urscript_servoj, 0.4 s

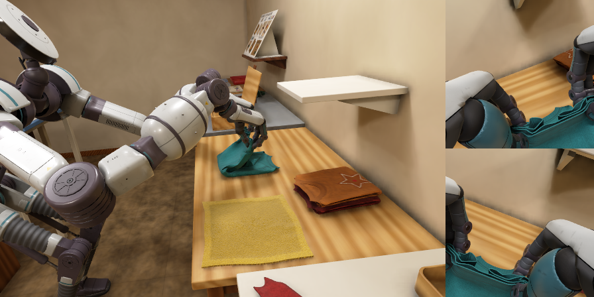R joints 104 39 -56 93 53 -72 51, 911 -133 127, 5 26 -96, 100 -1 5, 0, tips 21 49 152, 30 68 154, 5 67 153. L joints 90 12 -32 90 28 -89 41, 910 -9 125, 5 -27 -96, -100 0 -5, 0, tips 21 -50 153, 31 -69 154, 5 -67 153. Torso joints 289. Base. Camera 763 -1008 493, 5 92 -40, 99 -8 -7
servoj([1.8170, 0.6756, -0.9811, 1.6198, 0.9315, -1.2612, 0.8891]) # right
rq_move(255) # right
set_thumb([0.021, 0.049, 0.152]) # right
set_index([0.030, 0.068, 0.154]) # right
set_middle([0.005, 0.067, 0.153]) # right
servoj([1.5747, 0.2053, -0.5499, 1.5778, 0.4811, -1.5569, 0.7159]) # left
rq_move(255) # left
set_thumb([0.021, -0.050, 0.153]) # left
set_index([0.031, -0.069, 0.154]) # left
set_middle([0.005, -0.067, 0.153]) # left
set_torso([0.289])
set_base([0.000, 0.000, 0.0000])

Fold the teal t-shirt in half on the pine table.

servoj([1.8382, 0.6104, -0.9978, 1.4668, 0.9916, -1.2774, 0.8114]) # right
set_thumb([0.022, 0.058, 0.149]) # right
set_index([0.029, 0.060, 0.152]) # right
set_middle([0.006, 0.066, 0.152]) # right
servoj([1.6351, 0.2078, -0.6010, 1.4252, 0.5632, -1.5212, 0.7114]) # left
set_thumb([0.024, -0.074, 0.143]) # left
set_index([0.029, -0.054, 0.148]) # left
set_middle([0.006, -0.063, 0.151]) # left
set_base([0.000, 0.000, 0.0002])
